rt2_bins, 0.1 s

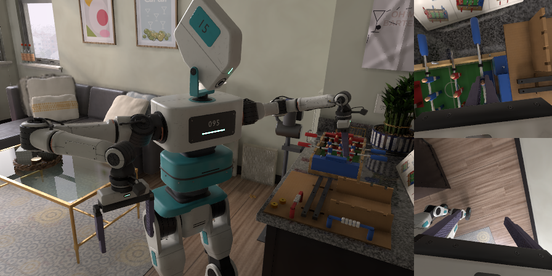R 287 -389 78, 0 0 -100, 0 -100 0, 128. L 264 684 106, 18 10 -98, 47 -88 0, 12. Base. Camera 1029 -631 655, -78 53 -34, 56 83 2

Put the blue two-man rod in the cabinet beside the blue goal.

0 128 128 128 128 128 128 0 128 128 126 128 128 128 255 128 128 128
